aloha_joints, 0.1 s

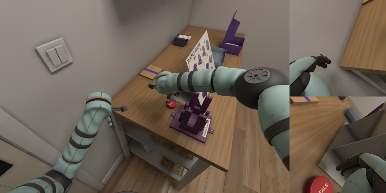R joints 100 18 -111 63 96 -80 127, 609 -57 891, -4 -7 -100, 86 -51 0, 72, tips 13 -3 104, 18 82 106, 3 82 105. L joints 23 18 -12 125 53 -149 108, 444 241 915, 0 0 -100, -84 -54 0, 81, tips 12 31 89, 18 -110 90, 3 -111 90. Torso joints 266. Base. Head 9 40. Camera 130 14 1394, 68 11 -72, 15 -99 -1
[0.394, 0.305, -0.213, 2.187, 0.917, -2.605, 1.877, 1.00, 0.012, 0.031, 0.089, 0.018, -0.110, 0.090, 0.003, -0.111, 0.090, 1.752, 0.320, -1.946, 1.095, 1.676, -1.396, 2.225, 0.90, 0.013, -0.003, 0.104, 0.018, 0.082, 0.106, 0.003, 0.082, 0.105, 0.266, 0.000, 0.000, 0.000, 0.150, 0.701]

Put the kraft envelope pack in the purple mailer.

[0.394, 0.305, -0.212, 2.188, 0.918, -2.605, 1.877, 1.00, 0.012, 0.031, 0.088, 0.018, -0.111, 0.090, 0.003, -0.111, 0.090, 1.714, 0.296, -1.953, 1.061, 1.645, -1.374, 2.224, 0.89, 0.012, -0.003, 0.104, 0.018, 0.082, 0.106, 0.003, 0.082, 0.105, 0.265, 0.000, 0.000, 0.000, 0.150, 0.701]
